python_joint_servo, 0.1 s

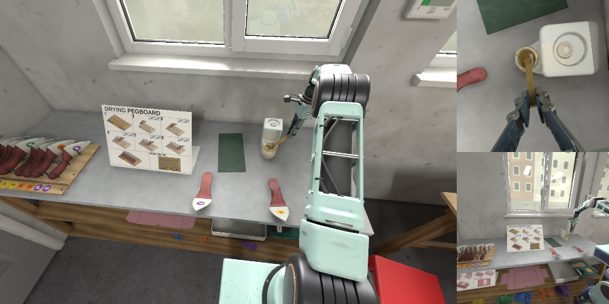R joints 7 61 -8 54 16 70 67, 672 -86 153, -4 15 -99, 100 9 -2, 13. Torso joints 408. Base. Head 6 49. Camera -2 143 761, 66 7 -75, 10 -99 0
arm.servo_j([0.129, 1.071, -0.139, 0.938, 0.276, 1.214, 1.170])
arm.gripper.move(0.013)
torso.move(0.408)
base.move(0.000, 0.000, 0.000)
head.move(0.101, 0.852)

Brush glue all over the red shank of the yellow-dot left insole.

arm.gripper.move(0.009)
head.move(0.098, 0.850)
